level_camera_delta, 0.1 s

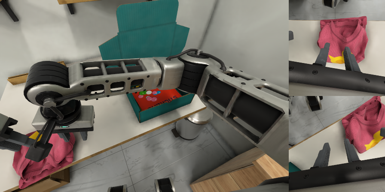R -198 350 140, -21 98 -4, -96 -21 -17, 35. L -338 350 116, 21 98 4, -96 21 -17, 35. Base. Head -8 50. Camera 1247, 0 77 64, 100 0 0

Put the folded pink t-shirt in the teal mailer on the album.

R500500500500499500500 L500500500 B522501561
